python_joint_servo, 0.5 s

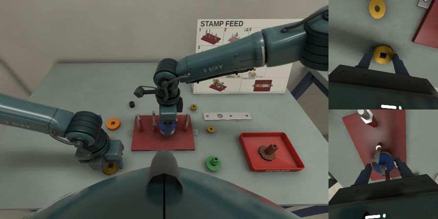R joints 97 11 -116 94 -84 65 -11, 423 -11 60, -1 -1 -100, 100 2 -1, 68. L joints 92 45 -126 131 -112 64 91, 296 172 13, 0 0 -100, 1 -100 0, 55. Torso joints 438. Base. Head 0 50. Camera 106 0 512, 64 0 -76, 0 -100 0
right.servo_j([1.698, 0.200, -2.030, 1.642, -1.461, 1.143, -0.199])
right.gripper.move(0.068)
left.servo_j([1.611, 0.793, -2.194, 2.284, -1.961, 1.109, 1.586])
left.gripper.move(0.055)
torso.move(0.438)
base.move(0.000, 0.000, 0.000)
head.move(0.000, 0.871)

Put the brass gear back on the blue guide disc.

right.servo_j([1.749, 0.225, -1.996, 1.681, -1.423, 1.184, -0.199])
right.gripper.move(0.062)
left.servo_j([1.615, 0.795, -2.191, 2.288, -1.957, 1.112, 1.586])
left.gripper.move(0.045)
